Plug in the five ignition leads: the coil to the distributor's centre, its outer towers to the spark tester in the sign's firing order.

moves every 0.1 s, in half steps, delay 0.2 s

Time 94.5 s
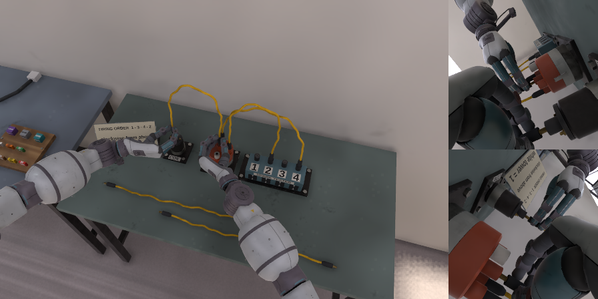C555 R492748434525498597403502525007t522545654i534574655m510571655e556741274 L444750448560501580420509560007t521456653i534428655m510429654e332707334

R504514501500488500500t502524491i498489496m498488494 L503514501500486500500
R507514502500498500500t503527490i498489496m499486494 L504516499498478501500
R504516505500512500500t504528489i498488495m499486493 L503516501499480503500e488516479
R504516505497502499500 L498512505500496500500e499502498
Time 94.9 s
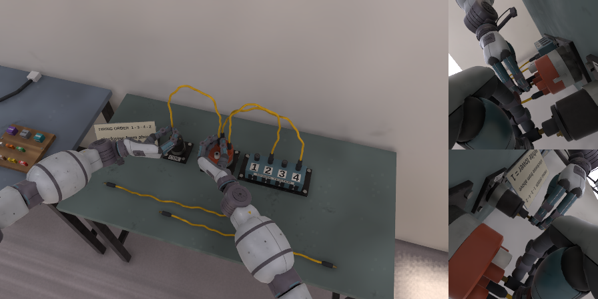C555 R492749434526498597403501526007t521545653i534574655m509571655e553743273 L444751448559501581420509559007t520455653i533428655m510429654e333707334

R506512504497488499500 L493512505500510500500e507488514
R510510505499488498500 L496512508499510503500e507488514
hold
R505510502
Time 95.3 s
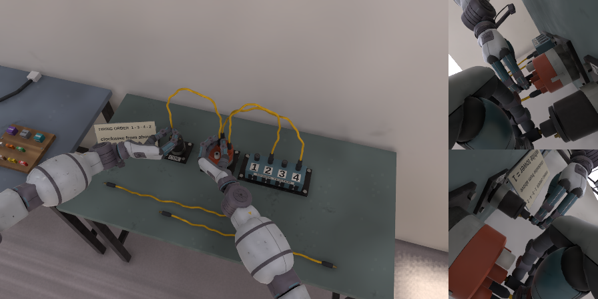C555 R492751434524498597403501525007t521546653i534574654m509571655e552743273 L444752448559500581419509558007t520455653i533428655m509429654e333708333

R504510505497500499500
L498510505
hold
hold
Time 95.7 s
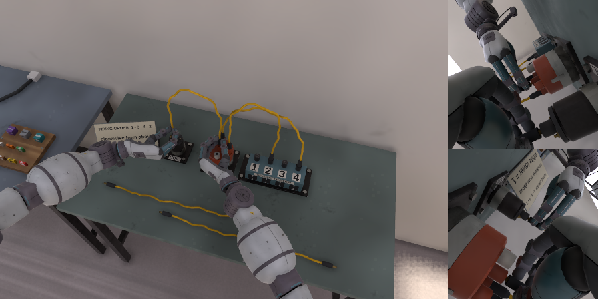C555 R492751434523498597403502523007t521546653i534574654m509571655e553743273 L444752448559501581420509559007t520455653i533428655m509428654e334707334

R501504502t503525490i498488496m499487493 L498504501500500500500t504474491i498514495
R500500500t502516495i498492498m500493496 L500500500t503484495i499508497m499507497
R501500502500500500500t501502499i499498500m500501499 L503498501501500504500t502497499i500501499m499500499
R502498506t501495500i500501500m501505499 L503496503505500507500t501503500i500497500m500497500
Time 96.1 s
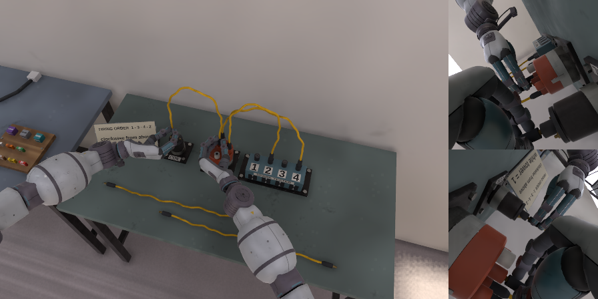C555 R492751434523498597403502523007t521546653i534574654m508571655e554743273 L444752448559500580420510559007t520455653i534428655m509429654e333707334

R501498508498500501500t500495500 L502494506508500510500t501503500m500496500
R501498510496500501500t500496500m500504500 L503494508508500510500t501503499i500498499
R503498508497500503500t500497500 L505496507506500506500m500499500
Rm500500501
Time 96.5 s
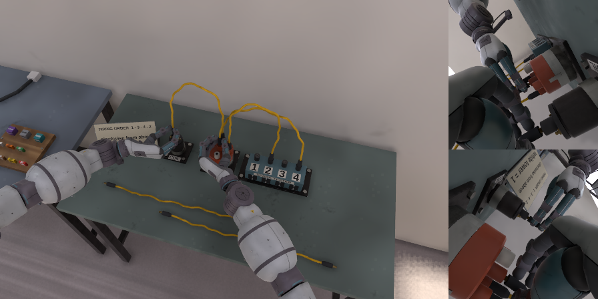C555 R492750435523499597403501523014t521541653i534575655m509575654e554742274 L444751448559500581419503559014t521459654i534425655m509425654e332706334

hold
Rm500499500 Lt500496499m500502499
Lt501490498i499504499m500505498
Rt501500500 Lt501484496i499507498m499507497
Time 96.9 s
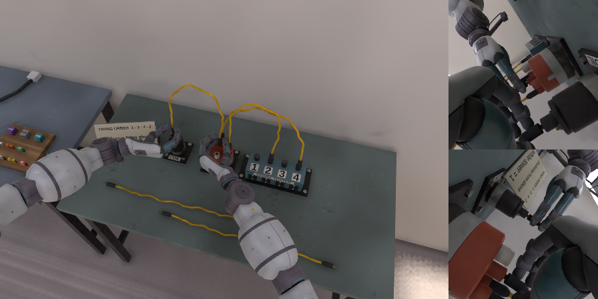C555 R492750436523500597403500523016t521540653i534575654m509576655e555741275 L445750449559500580420500559016t522460653i534424654m509425654e333705335

R503504501 L499504498t502483495i498508498m499507497
R503506501 L499506498t502486496
Lt502489496i499507498m500504498
Rt501500500 Lt501491497i500506498m500503499
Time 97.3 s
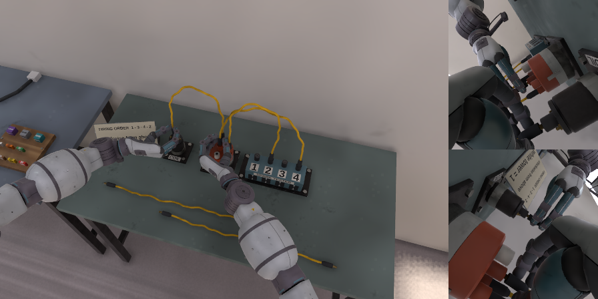C555 R492750436523500597403500523015t521540653i534576654m509575654e555741275 L444750449559500581419500559009t521455652i533425654m508428653e333705335

Lt501493499i500504499m500502500
Lt501495499
Rt501499500m500497500 Lt502486496i499508498m500506498
Rm500495500 Lt504472489i498515495m499513494
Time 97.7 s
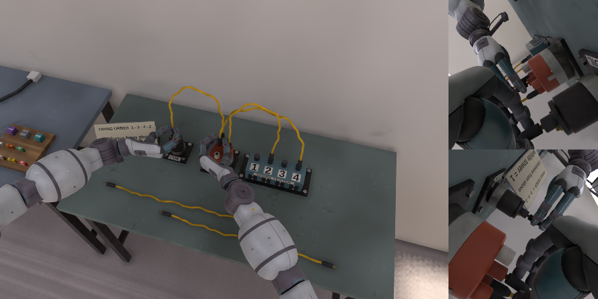C555 R492750436523500597403500523015t520540653i534576655m509575654e555741275 L445750449559499580420500559010t521456652i534425654m509428654e333705335

Rm500495500 Lt505463483i497520492m499517491
Rm500495500
Rm500499500
Rt503514497i499493498m499493497 Lt505464483m498517492
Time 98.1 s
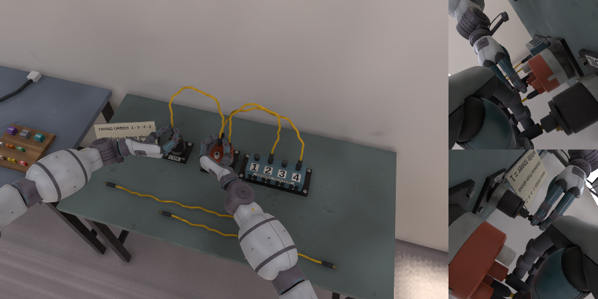C555 R492750436523500597403500523013t520540653i534576655m509571655e555741275 L445750449559499580420501559007t521455652i534426654m509429653e333705335

Rt504529490i498486495m499487493 Li496520493
Rt506539483i497481493m498482490 L501504502499500503500
R497504503500508500500i497481493m498481490 L499506503499508503500
R495506504500522500500t506537483m499481490 L496510506500520500500
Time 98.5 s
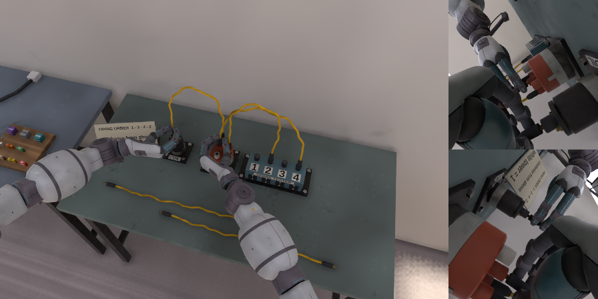C555 R492750436523500597403500523009t520543653i534574654m509570654e555741275 L445750449559500580420501559007t520454652i534426654m507429653e333706335

R497510503 L494514506500514500500
R505514502499492498500i497481492 L498518505498492501500t506463483i496521492m500518491
R511522500499488498500t506538483i496480493m497480490 L503520501499474503500
R508526504498510501500 L504524501499466503500
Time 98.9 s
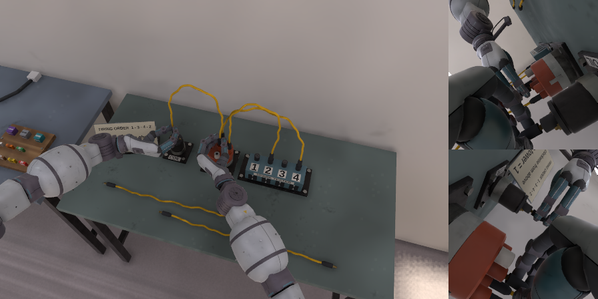C555 R492750436531499595405500531008t521543652i534573654m511570655e548745273 L444750449565499576424501565006t520454652i534425655m507429654e336704338

R505528507 L499524503499480503500
R508526506497492499500 L492524507499506503500
R513526506497480497500t505539482i496478491m496479489 L493524511499518503500
R513524506496486499500 L498522511
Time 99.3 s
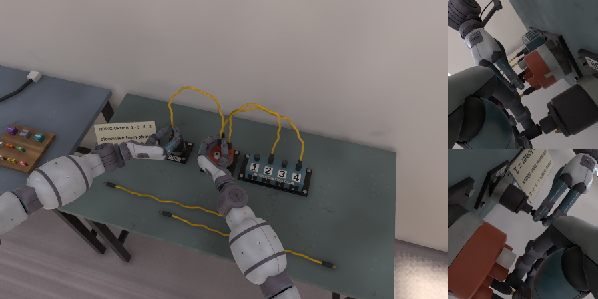C555 R492750435529498596404499529008t521544653i534573655m511569655e548745273 L444751448555499583417501555006t519453652i534425655m506429654e333708333

R510524505496496499500
hold
L496520508499500503500
hold
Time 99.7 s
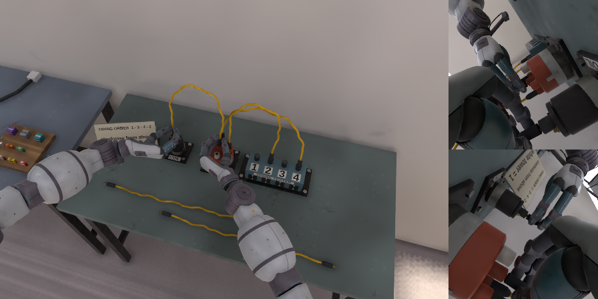C555 R492750435523499597403499523008t522543653i536573655m513569655e552743274 L444751449559499581419501559006t519453652i534425655m506429654e334707335

hold
hold
R506526504497516497500 L493522509499514503500
R505526502497526497500 L488522508499522504500
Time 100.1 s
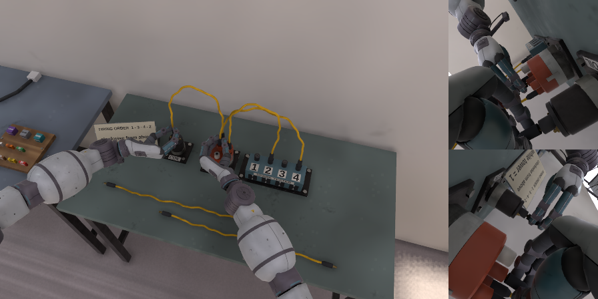C555 R492750435523499597403499523008t522543653i536573655m513569655e552743274 L444751449559499580420501559006t519453652i534425655m506429654e334707335

R509528501495508498500 L492524507498506505500
R515528501496486499500 L498522505497482503500e483506481
R517530505497498499500 L504524505499468503500e478520468
R512532510497518499500 L505528509499470504500e487528469
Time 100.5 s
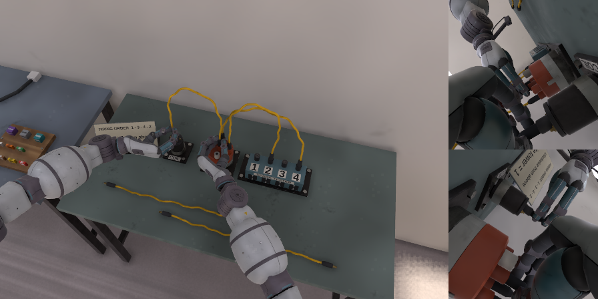C555 R492751435529499596404500529008t522544653i536573655m512570655e547746272 L444752449564499577423501564006t520453652i534424656m506429654e336706338

R513534512495506498500 L501528515499492504500e505510496
R520534514493482498500 L497530520499514503500
R523534511493482498500 L498530518497514503500
R520534508 L498528513
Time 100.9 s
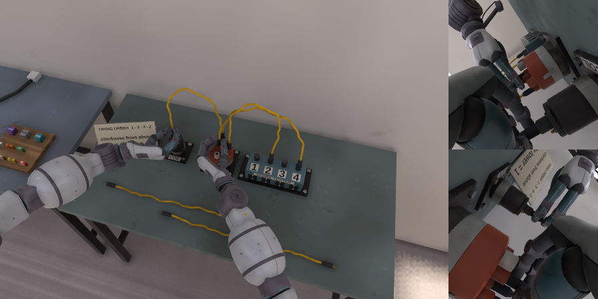C555 R492751435529498596404499529007t521544653i536573655m512570655e544748272 L444752449556498583417501556006t519453652i534424655m506429654e334709334

L496528512498500505500
hold
hold
R514538510496510499500 L497534514498506505500
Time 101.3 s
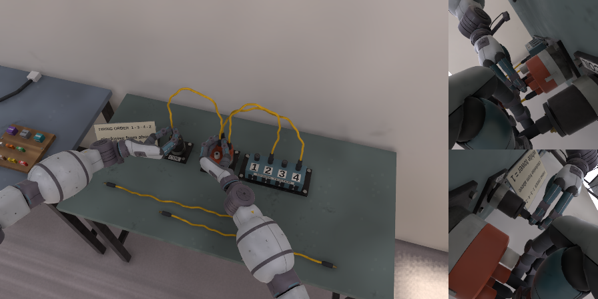C555 R492751435523498597403499523007t521544652i536574655m512570655e550744274 L444752449560498580420501560006t519453652i534424655m506429654e335707336

R515540512496516499500 L495540517498512505500
R517542511495504498500 L495540515498502505500t507463483i496523491m501519490
R519540510492490496500 L498538513498490505500
R517534507 L501530510498488505500
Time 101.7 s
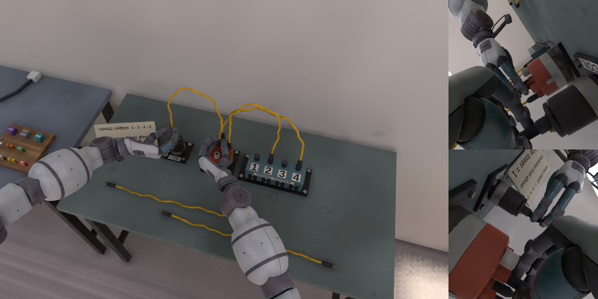C555 R492752435528497596404498528007t521544652i536573655m512570655e546747272 L444752449564498577423501564006t519453652i534424656m506429654e337706338

R513526506493498498500 L500522506
R508518504 L499516504
R505512502 L501510502
R505510502 L501506502
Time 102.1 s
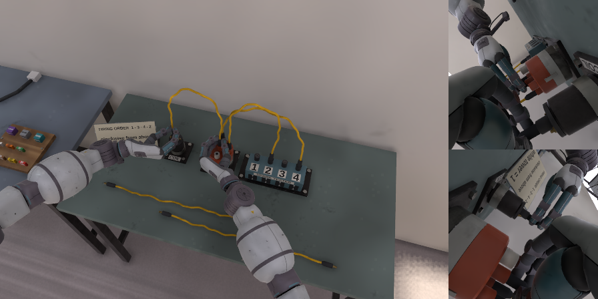C555 R492751435523498597403499523007t521544652i536574655m512570656e551744273 L444752449559499580420501559007t519453652i532424655m507429655e335707336

R507508502 L501506504
R507512502 L501510504
R505516502 L501514502
R504518501 L501516502
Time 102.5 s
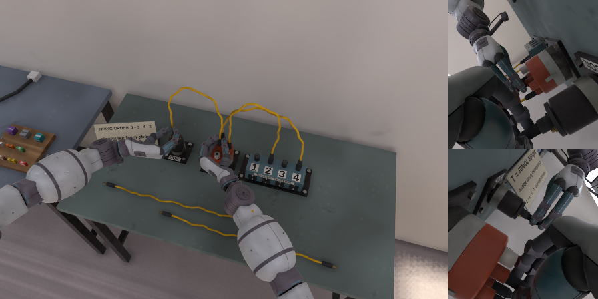C555 R492751435524499597403500524007t522544653i536574655m512570655e553743274 L444752449559500580420501559006t520453652i533424656m507429654e333706335

hold
hold
hold
Rt504536485i494480492m495480489 Lt506467485i497522492m500517491
Rt502521493i496489496m496489494 Lt503482493i499512495m500508495
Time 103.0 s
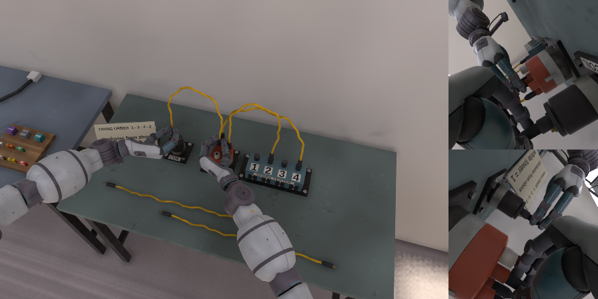C555 R492751435523499597403500523007t522544653i536573655m512570655e552743274 L444752449559499580420500559006t520453652i533424656m507429654e333706335

Rt500503499i498498499m497500498 Lt502501499i500502498m501497499
Rt499497500i499502499m497505499 Lt501508501i501498499m501493500
Rt500496500i499501499m499506499 Lt501509501m501493500
Rt501496501i499500499m499505499 Lt501508501m501494501
Rt502496501i499500500 Lt500503501m501498501
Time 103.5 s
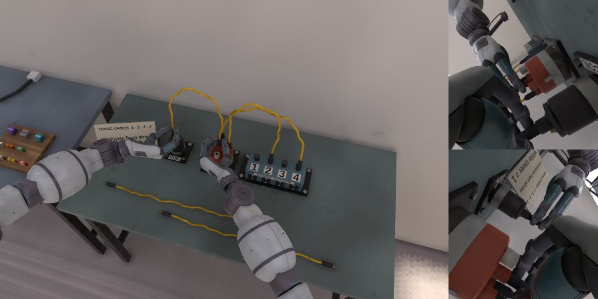C555 R492752435524499597403500524012t520543652i534576655m510574655e553743274 L444753449559500581419500559014t521458653i534423655m509424654e334706335

R504510501t503495501m499500500
R503506497t504495502i499499500 L498502494t500499500m500501500
R498496488i500499500m500499501 L493494487
R494490477t504495502 L488488479
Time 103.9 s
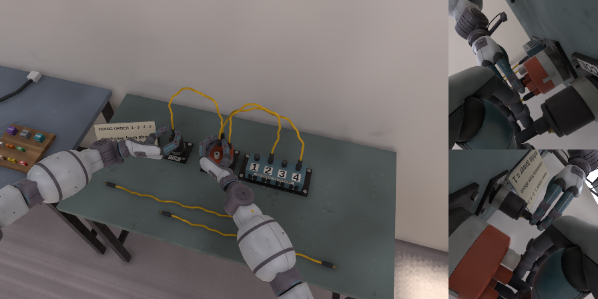C555 R492752435524500597403500524015t519542652i533577655m509577654e553743274 L444753449559500581419500559022t521463654i534421655m510421655e333706335

R492486465t502496501 L481486471
R491484457t500499500 L476486464
R490480455t499502499 L474480463
R490484465t498503499 L479482471
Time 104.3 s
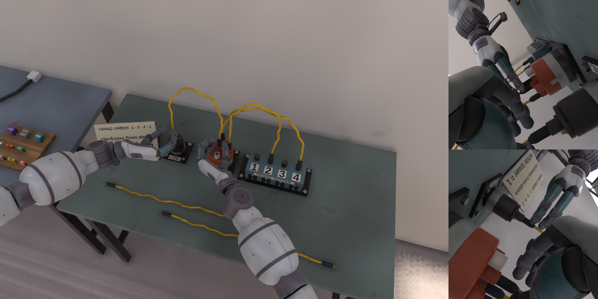C555 R491749430524500597403500524019t523537654i533576655m509576655e557741272 L441749445559500581419500559020t521462653i534422655m509421655e328704332

R494494483
L499506496
hold
hold
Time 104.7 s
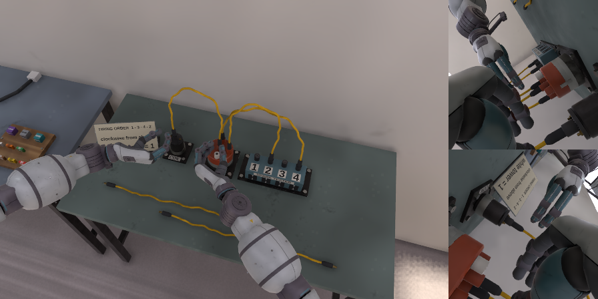C555 R489745424524500597403500524016t521540653i533576655m509576655e561740268 L437746439559500581419500559020t521462653i534422655m509421655e322701328

hold
Re511490507
Re522480513
R503504501e524476515
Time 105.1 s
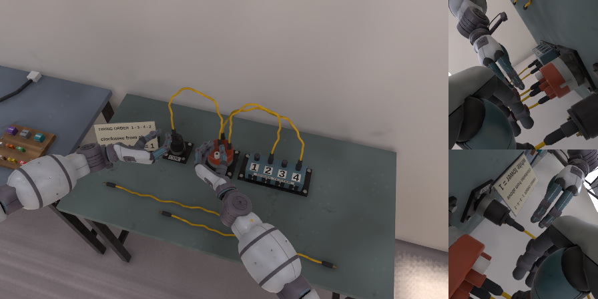C555 R489745424524500597403500524016t521540653i533576655m509576655e561740268 L437746440559500581419500559020t521462653i534422655m509421655e322701328

Re525474517
Re526470518
R499504498e529466522
Re526466520
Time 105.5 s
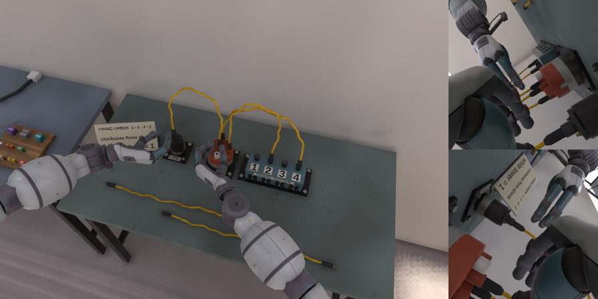C555 R489745425524499597403500524016t521540653i533576655m509576655e566736271 L438746440559500581419500559020t521462653i534422655m509421655e322701328

hold
R503502501
hold
L500502500
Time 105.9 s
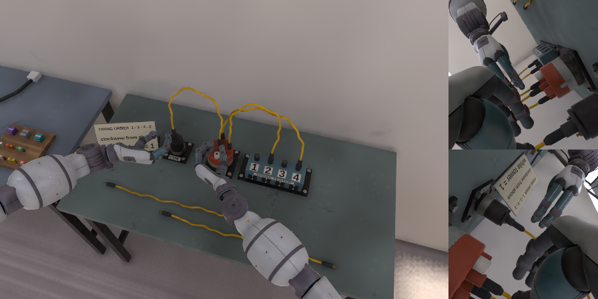C555 R489745425524499597403500524016t521540653i533576655m509576655e570730275 L437746440559500581419500559020t521462653i534422655m509421655e322701328

hold
R500502494497496497500t500498500i500502500m500502500 L497502497501502502500
R499500479495486493500 L491502486503506508500
R502498470493476487500 L486498478502510512500
R509500465492470484500 L484498472503514516500
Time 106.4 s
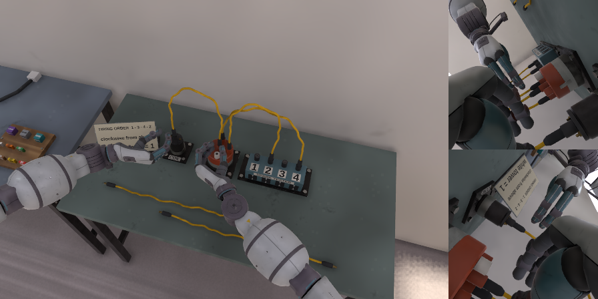C555 R489746424522500597403501522016t521540653i533576655m509577655e572728276 L437747439560500580420500560020t521462653i534422655m509421655e322701328

R511496466492468484500 L482496474502516518500e478450510
R512500468490466483500 L479498478503516520500e480446509
R513500470488466483500 L479496478503516520500
R516494473488466483500 L477492478502516523500
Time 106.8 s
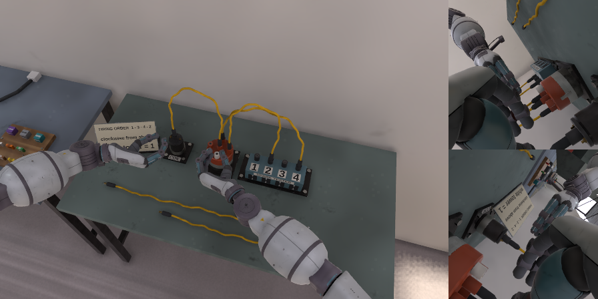C555 R489745417503503600401512503020t521538653i533578655m509578655e584715276 L434746434566505575426490566020t521462653i534422655m509421655e317693329

R516498469485466482500 L477498478500516523500
R519494470483468481500 L478494480502518523500
R520494472481468481500 L478494480500518523500
R518496474481468481500 L474494482498516524500
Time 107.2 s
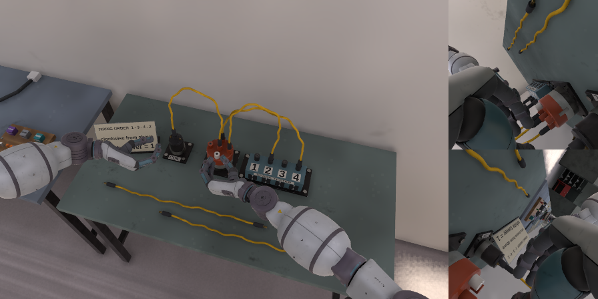C555 R490744410480513597406524477020t521538653i533578655m509578655e594697279 L430745429573514567436477574020t521462653i534422655m509421655e313683330

R520496472481470481500 L474496482498516524500
R520494472478470480500 L474494482499518526500
R520494472476472481500 L474494482497518527500
R520494474476474479500 L472496482497516527500
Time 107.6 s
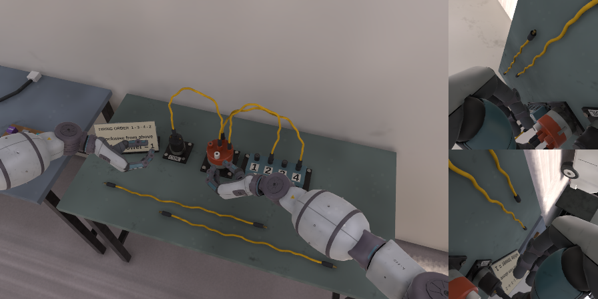C555 R493744404462529588417531454020t521538653i533578655m509578655e599680284 L425744424577527558451467581020t521462653i534422655m509421655e311675331

R522498473476474479500 L472498482495516527500
R522498473476474479500 L473500484494516530500
R522502473473476478500 L473504484494516532500
R520510472473478478500 L473510484494518532500
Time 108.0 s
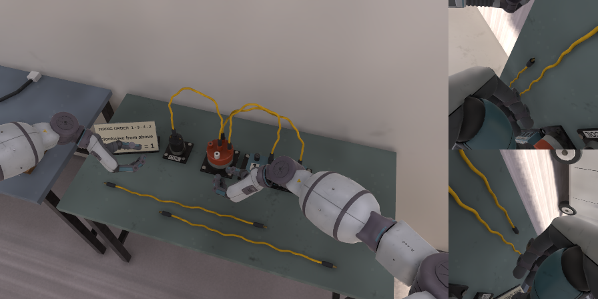C555 R497744397451548573433532433020t521538653i533578655m509578655e599667289 L419744419577543548468461586020t521462653i534422655m509421655e310668332

R522516473472480476500 L471516485492516532500
R522524473472482476500 L472522487491514533500
R523526475472484476500e466468546 L472528487489514534500
R520534474472486474500 L474532488489514536500e532488535
